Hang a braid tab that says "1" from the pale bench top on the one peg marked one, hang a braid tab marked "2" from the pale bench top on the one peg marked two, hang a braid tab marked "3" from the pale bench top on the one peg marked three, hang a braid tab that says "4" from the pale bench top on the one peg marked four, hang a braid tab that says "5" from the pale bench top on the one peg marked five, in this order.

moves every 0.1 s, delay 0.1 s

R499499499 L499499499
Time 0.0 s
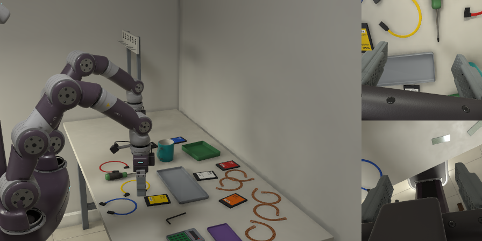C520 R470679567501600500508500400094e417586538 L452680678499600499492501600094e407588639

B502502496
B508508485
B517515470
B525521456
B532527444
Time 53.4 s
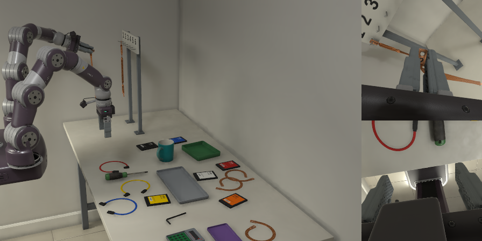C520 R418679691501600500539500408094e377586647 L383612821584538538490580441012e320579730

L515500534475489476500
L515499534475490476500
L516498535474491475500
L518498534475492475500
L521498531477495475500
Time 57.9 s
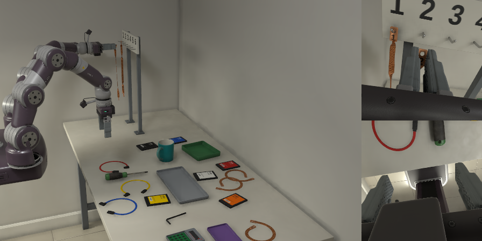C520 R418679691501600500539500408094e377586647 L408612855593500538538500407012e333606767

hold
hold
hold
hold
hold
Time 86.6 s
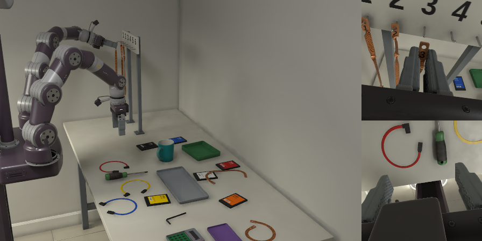C520 R432679697501600500539500408094e392586653 L411609843587534536538500407012e341588756

hold
hold
hold
hold
hold
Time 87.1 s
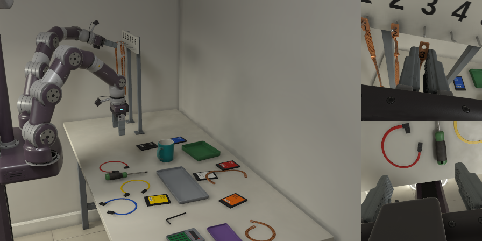C520 R432679697501600500539500408094e392586653 L411609843587534536538500407012e341588756

hold
hold
hold
hold
hold
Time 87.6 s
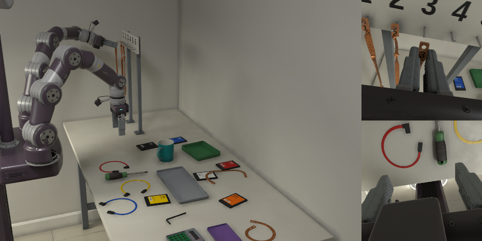C520 R432679697501600500539500408094e392586653 L411609843587534536538500407012e341588756

hold
hold
hold
hold
hold
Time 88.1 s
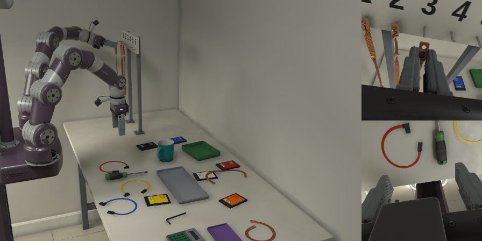C520 R432679697501600500539500408094e392586653 L411609843587534536538500407012e341588756

hold
hold
hold
hold
hold
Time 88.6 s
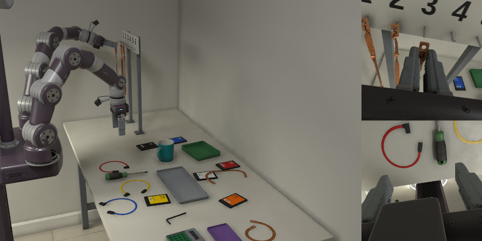C520 R432679697501600500539500408094e392586653 L411609843587534536538500407012e341588756

hold
hold
L502499499
L505499501
L507499502
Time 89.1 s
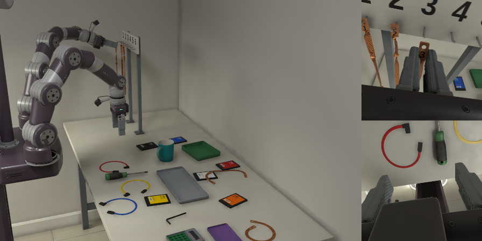C520 R432679697501600500539500408094e392586653 L412609843587534535538500407012e342588756

L509499502
L509499502
L507498501
L505499501
L504501500
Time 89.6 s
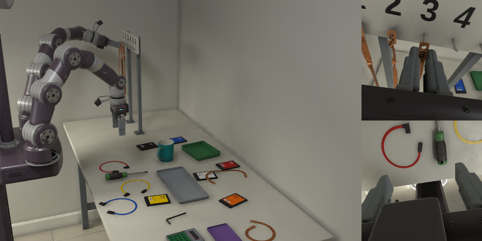C520 R433679697501600500539500408094e392586653 L416609845587534535538500407012e344591759

L504501500
L504502500
L504502500
L504503500
L504502500
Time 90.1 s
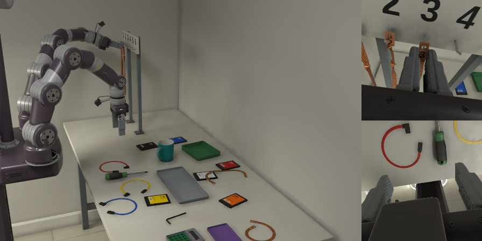C520 R432679697501600500539500408094e392586653 L419611846587534535538500407012e345592760

L504502500
L504500501
L504499501
L503499500
L503499499
